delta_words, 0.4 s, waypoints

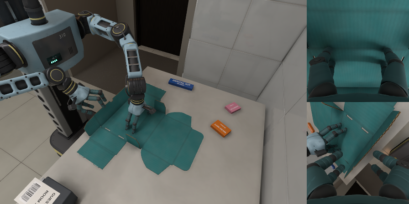R -231 587 527, 59 81 6, -81 59 -1, 64, tips 19 -40 124, 19 40 124, -19 40 123, -19 -40 124. L -49 669 521, 0 100 0, -51 0 -86, 112, tips 19 66 131, 19 -66 131, -19 -66 131, -19 67 131. Base. Camera 684, 3 72 69, 100 -4 0

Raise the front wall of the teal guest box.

R left 28 up 8 near 19 tipaway 2 ccw 32 tipright 6t500500500i500500500m500500500r500500500 L left 1 down 9 tipaway 0 close 10t500497501i500505503m500507503r500494502 B500500500
